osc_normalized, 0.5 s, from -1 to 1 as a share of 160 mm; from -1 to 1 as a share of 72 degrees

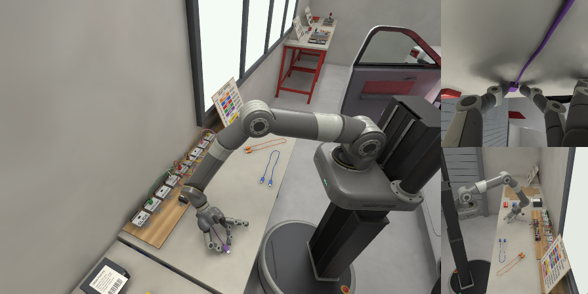R 538 195 23, -48 44 -76, -68 -74 0, 21, tips 0 -24 176, 30 122 159, 0 20 178, -30 125 157. Base. Camera 528 639 951, 4 -76 -65, -100 -4 -1

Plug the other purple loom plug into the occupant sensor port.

[0.000, 0.000, 0.000, 0.000, 0.000, 0.000, 1.00, 0.000, 0.050, -0.016, 0.000, -0.030, 0.030, 0.000, -0.086, -0.034, 0.000, -0.032, 0.033, 0.000, 0.000, 0.000]
